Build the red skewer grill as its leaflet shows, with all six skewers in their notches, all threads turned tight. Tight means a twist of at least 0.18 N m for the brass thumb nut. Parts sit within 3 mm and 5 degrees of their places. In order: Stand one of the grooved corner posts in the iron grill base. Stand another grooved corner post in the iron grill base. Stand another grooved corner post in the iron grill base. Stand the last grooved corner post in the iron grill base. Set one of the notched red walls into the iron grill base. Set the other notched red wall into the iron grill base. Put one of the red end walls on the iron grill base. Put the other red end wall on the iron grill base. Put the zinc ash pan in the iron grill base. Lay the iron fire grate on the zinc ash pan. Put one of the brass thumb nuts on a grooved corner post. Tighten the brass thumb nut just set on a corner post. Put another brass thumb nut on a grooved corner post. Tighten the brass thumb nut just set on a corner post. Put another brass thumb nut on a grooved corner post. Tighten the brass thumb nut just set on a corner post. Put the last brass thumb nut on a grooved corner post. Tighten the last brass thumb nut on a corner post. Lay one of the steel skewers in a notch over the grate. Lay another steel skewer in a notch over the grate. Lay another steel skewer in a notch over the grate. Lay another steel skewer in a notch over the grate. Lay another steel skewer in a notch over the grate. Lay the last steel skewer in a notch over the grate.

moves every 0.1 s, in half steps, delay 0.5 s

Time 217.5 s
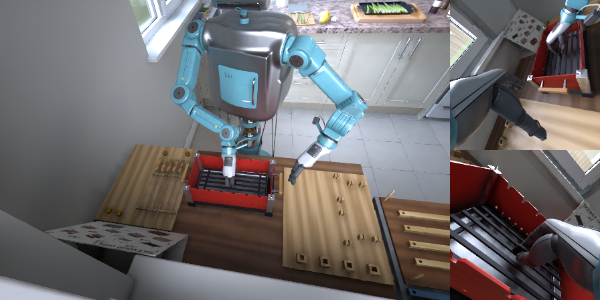C550 R490710379501599490482490402001t514537624i519553625m505554624e440650456 L558676367500600500581500558096t515513623i521396625m504394625e617655432

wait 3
Rt505531485i500480490m500490495
hold
Ri500481491m500491495
Ri498484493
hold
Rt504531485i498483492m501492496
Ri494488495
hold
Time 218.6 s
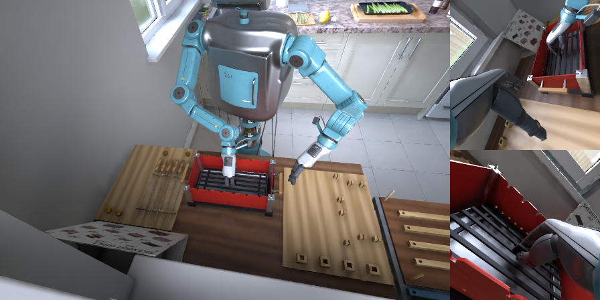C550 R490710379501599490482490402001t515537624i522553625m504554624e440650456 L558676367500600500581500558096t515513623i521396625m504394625e617655432

Rt504530485i495485493m501490495
Ri497481491
Ri498479490
Ri497481491
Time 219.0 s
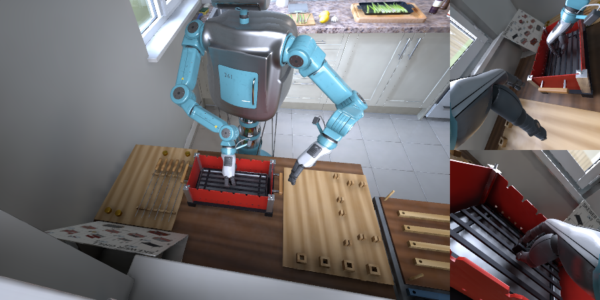C550 R490710379501599490482490402001t516538624i527554626m504555624e440650456 L558676367500600500581500558096t515513623i521396625m504394625e617655432

Ri494486493
hold
Ri493487494
Rt505529486i496482492
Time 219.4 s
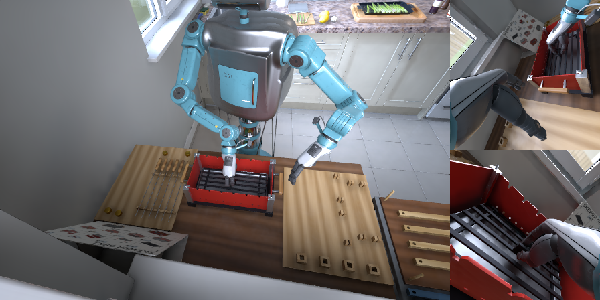C550 R490710379501599490482490402001t514539624i522555626m504556625e440650456 L558676367500600500581500558096t515513623i521396625m504394625e617655432

Ri497480491
Ri499479490m500489494
Ri501477489
Ri498481491m501490495
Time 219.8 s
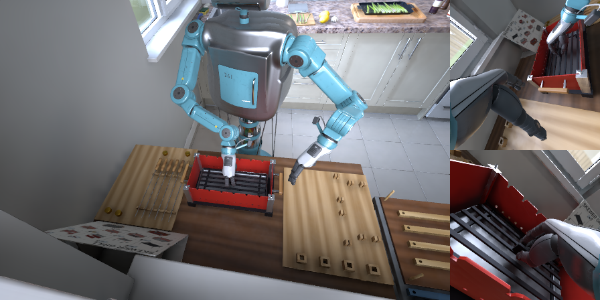C550 R490710379501599490482490402002t515539624i523555626m504556625e440650456 L558676367500600500581500558096t515513623i521396625m504394625e617655432

Ri499479490m501491496
hold
Ri498480490m501490495
Ri498481491m502491496
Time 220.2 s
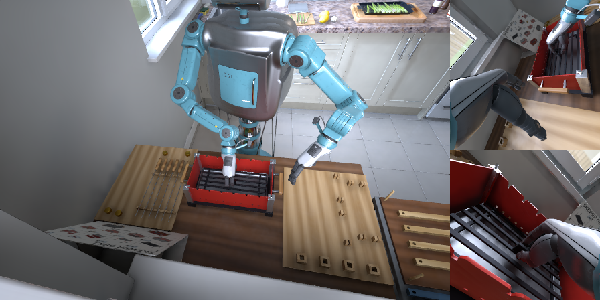C550 R490710379501599490482490402001t515539624i521555625m504555625e440650456 L558676367500600500581500558096t515513623i521396625m504394625e617655432

hold
Ri497482492m501490495
Ri498480490m500489494
hold
Ri498481491
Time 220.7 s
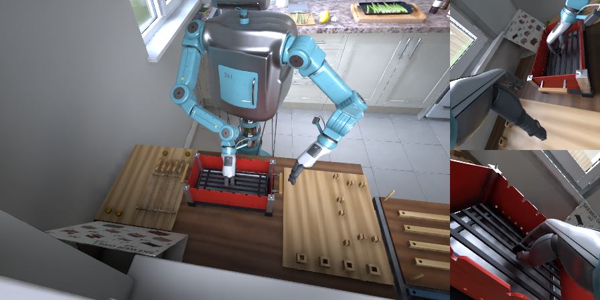C550 R490710379501599490482490402001t515539624i522555625m503555625e440650456 L558676367500600500581500558096t515513623i521396625m504394625e617655432

Ri496483492m501491495
Ri498481492m502491496
Ri502476488m502491496
Rt505529486i503475487
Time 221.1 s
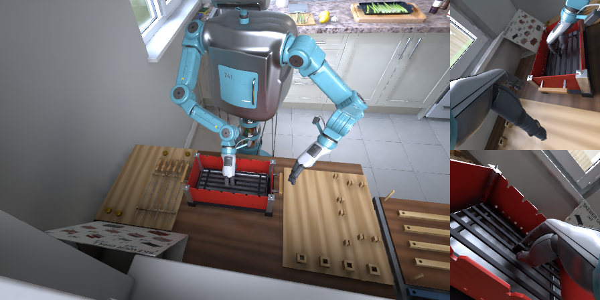C550 R490710379501599490482490402001t516539624i523555625m503555625e440650456 L558676367500600500581500558096t515513623i521396625m504394625e617655432

Rm501489495
Ri500479490
hold
Rt503530486i499481491
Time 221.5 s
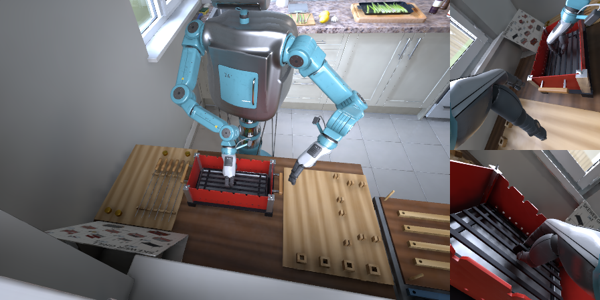C550 R491710379501599490482490402001t514539624i516555625m503555625e440650456 L558676367500600500581500558096t515513623i521396625m504394625e617655432

hold
hold
Ri500479489m501490494
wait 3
Ri499480490m500489494
hold
hold
Rt502529485i497483492
hold
Ri499480491
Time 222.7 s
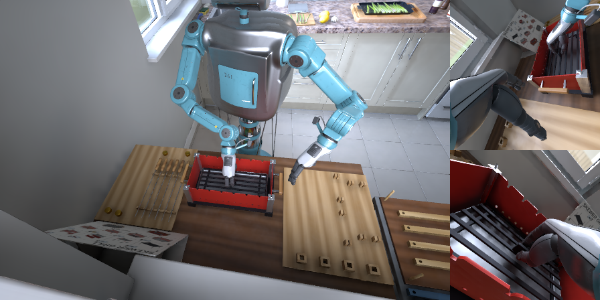C550 R490710379501599490482490402001t515538624i520554625m505555624e440650456 L558676367500600500581500558096t515513623i521396625m504394625e617655432

Rt504529486i503475488m501490495
hold
Ri500478489
Ri499480490m500489494
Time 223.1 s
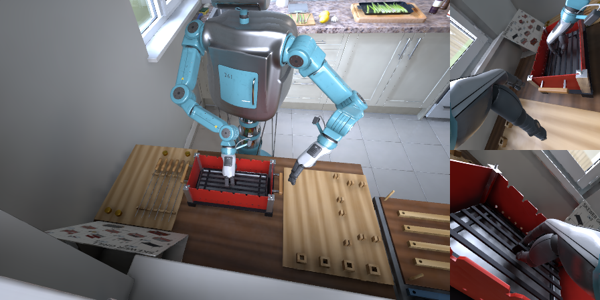C550 R490710379501599490482490402001t515538624i521554625m504555624e440650456 L558676367500600500581500558096t515513623i521396625m504394625e617655432

Ri498481491
Ri498482491
Ri497483492m501490495
hold
